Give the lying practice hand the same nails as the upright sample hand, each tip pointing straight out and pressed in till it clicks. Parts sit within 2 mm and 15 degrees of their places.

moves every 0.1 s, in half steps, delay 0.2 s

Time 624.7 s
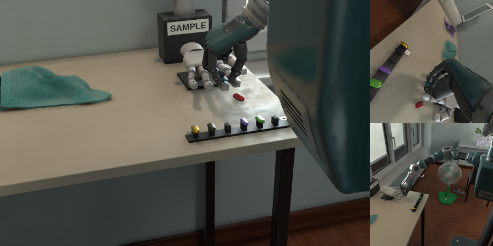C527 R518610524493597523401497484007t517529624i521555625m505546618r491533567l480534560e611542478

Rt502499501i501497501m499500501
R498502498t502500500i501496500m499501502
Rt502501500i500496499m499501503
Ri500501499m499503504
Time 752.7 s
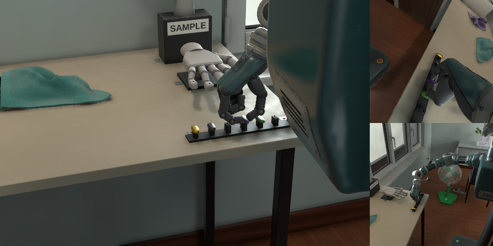C527 R528624499515598491403513478000t518534606i519556607m506543568r490541561l478540555e613555476

hold
R500498498500500498500
R500496498498502494500
R498496500486500493500
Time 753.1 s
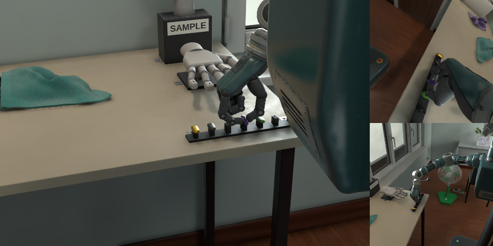C527 R527625499515598491403513478000t518534606i519555607m506543568r490541561l478540555e613555475

R498496500474496491500e456504508
R496498498467496490500
R496496498470496492500
R498498496480496495500
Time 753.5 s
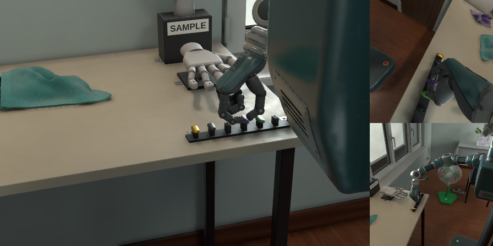C527 R528624498520596481404515476000t518534606i519555607m506543568r490541561l478540555e608556476

R500500498
hold
hold
hold
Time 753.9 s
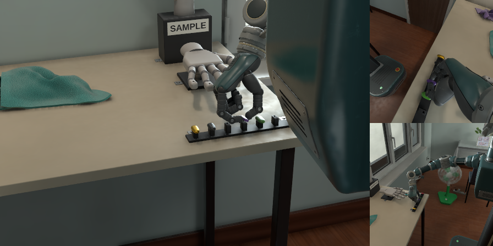C527 R527624498524591467405514471000t518534606i519555607m506543568r490541561l478540555e601557477

hold
R498500498
hold
R498500498
R498502498
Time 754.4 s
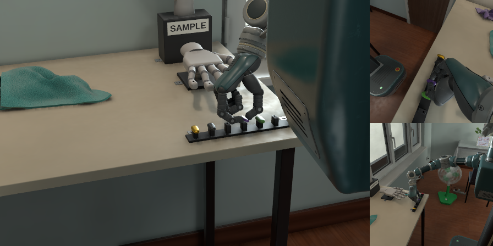C527 R527624498524591467405515471000t518534606i519555607m506543568r490541561l478540555e601558477

hold
R498502498
Rt500501500i500498500
R500502498
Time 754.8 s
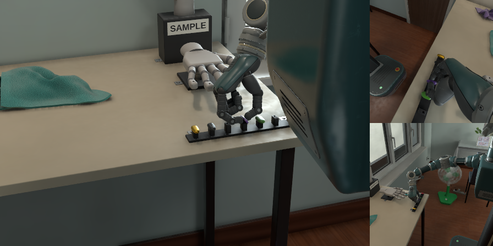C527 R527624498524591467405515471000t518536605i519555607m506543568r490541561l478540555e601558477

R500500498
Rt500501500
Ri500499500
hold
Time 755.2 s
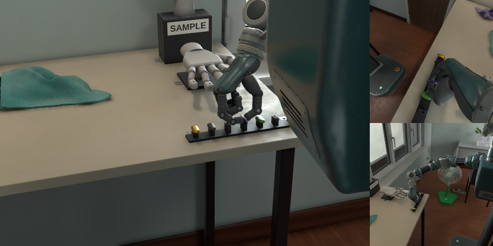C527 R527625498524591467405515471000t518536605i519553607m507543568r490541561l478540555e601558477

R500494498
R496486498502500500500t500502500i500498499
R482480501510500503500
R466478506518500505500
R449488515522502507500
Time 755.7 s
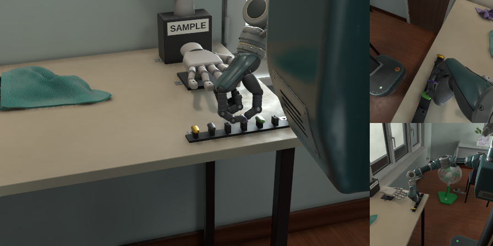C527 R527624498524591467405515471000t518537605i519553607m507543568r490541561l478540555e601557477

R435502521524502507500e460490504
R433516525522502507500
R441524527518500505500
R459528522512500503500
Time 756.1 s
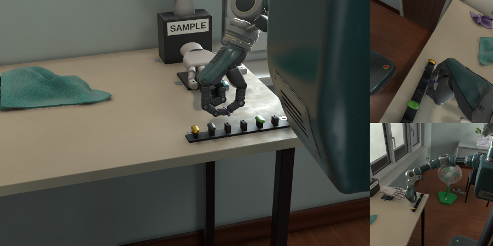C527 R517622502520596481404515475000t518537606i519553607m507543568r490541561l478540555e597555478

R475524515508500502500t500502499
R488520509r500500499
R494512502
hold
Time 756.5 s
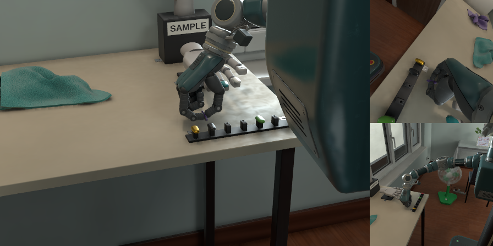C527 R507627508517598491404515476000t518537606i519553607m507543568r490541561l478540555e587557477

R500502498
R500500498
hold
hold
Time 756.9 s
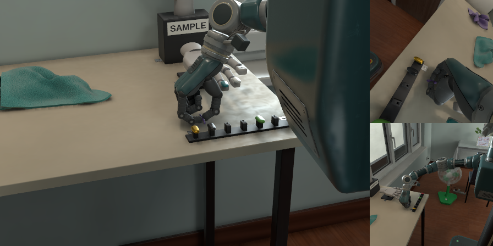C527 R507629508517598491404515476000t518537606i519553607m507543568r490541560l478540555e586558477

R498502496
R498504496
R498506496
R498504496
hold
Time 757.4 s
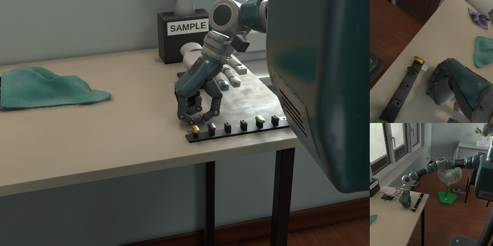C527 R507629508517598491404515476000t518537606i519553607m507543568r490541560l478540555e586559477

hold
R498500498
hold
R496502496t500501500i500499500
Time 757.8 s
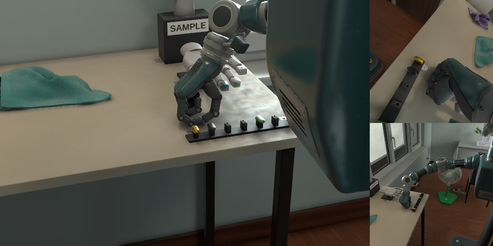C527 R507630508517598491404515476000t518537605i519553607m507543568r490541560l478540555e585559476

R492506494t500501500i500499500
R488508493t500499500i500501500
R488506493t500498500i500503500
R490504495t500497500i499504500
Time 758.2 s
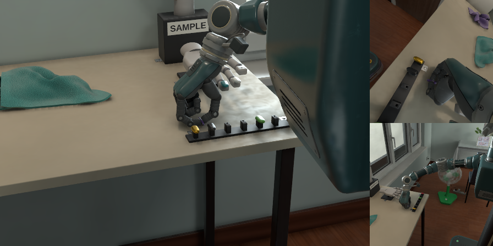C527 R506630508517598491404515476000t518537606i519553607m507543568r490541560l478540555e585559476

R490502495t500498500i499504501
R490502493
R490502493t500501500i499504502
R492502494t500502500i499504502
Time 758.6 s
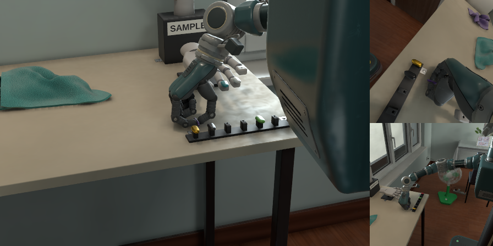C527 R504630507517598491404514476000t518534606i519554606m507544568r490541560l478540555e583560476

Ri499504502
Ri499504502
hold
hold
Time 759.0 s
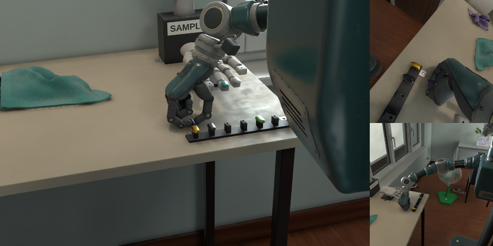C527 R502630507517598491404514476000t518535606i519555607m507544568r490541560l478540555e581560476

hold
Ri499503502
Rt500496500i499508502r500500501
R498504496t500492500i498514501m500500502r500500502l500500502
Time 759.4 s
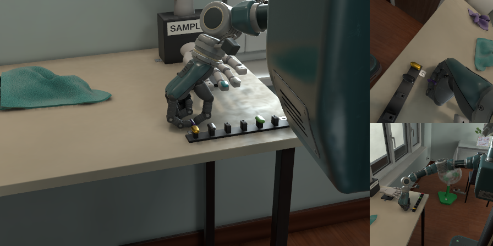C527 R502630507517598491404514476000t518536606i519556607m507544568r490541560l478540555e581560476

R498504496500500500500t500493501i498516501m500499503
R496504496502500502500i498513501m500500505r500500502
R498502498506500504500i498509502r500500502l500500502
R500498496514498509500m500501503r500500502
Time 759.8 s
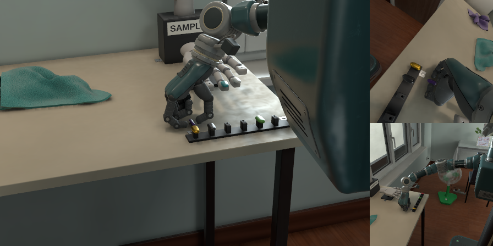C527 R502630507516598491404514476010t518529606i518565606m506543570r490541562l478540556e581560476

R502496496521496513500r500500502e544494506
R506496494523494517500i500502502r500500502l501500501
R508494492523494519500i500499502
R508494492521494519500i501495500r500499501l501499501
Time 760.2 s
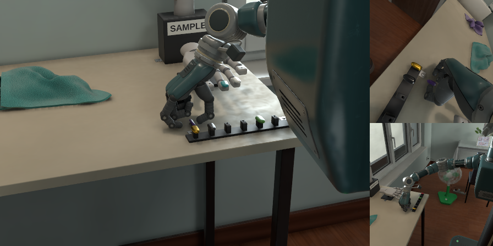C527 R501630507510600500403509476015t518528607i516573608m506544574r490541564l478540558e588559477

R504494494517496515500i501493499
R500496498508498508500
Ri500497499
hold
